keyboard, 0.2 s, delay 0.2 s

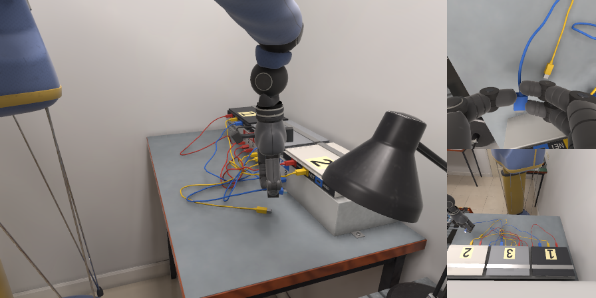R 111 354 639, 7 100 3, 6 -3 100, 7, tips 0 -18 159, 15 6 160, -15 16 160. Camera 464, 0 36 93, 100 1 0

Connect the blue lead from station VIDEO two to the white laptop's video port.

> d1 r5 w1 q6 x7 index 0 -1 -1 middle 0 -1 0
